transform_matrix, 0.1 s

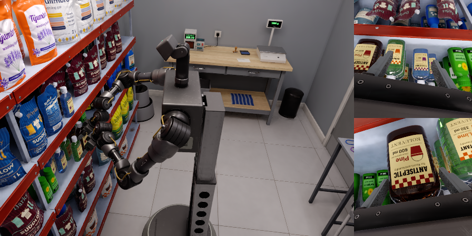R 665 -198 114, 71 -6 -70, 9 100 0, 107. L 569 -14 136, 55 -6 -83, 24 97 9, 83. Base. Camera 79 1101 1154, -1 -83 -56, -100 -1 4
right matrix: -0.701 0.088 0.708 0.665 0.064 0.996 -0.060 -0.198 -0.710 0.003 -0.704 0.114; gripper: 0.107
left matrix: -0.797 0.239 0.555 0.569 0.251 0.966 -0.056 -0.014 -0.549 0.095 -0.830 0.136; gripper: 0.083
base: 0.000 0.000 0.000

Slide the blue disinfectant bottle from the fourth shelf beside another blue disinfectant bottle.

right matrix: -0.701 0.088 0.708 0.665 0.064 0.996 -0.061 -0.198 -0.710 0.003 -0.704 0.115
left matrix: -0.796 0.237 0.557 0.570 0.248 0.967 -0.057 -0.014 -0.552 0.093 -0.829 0.136
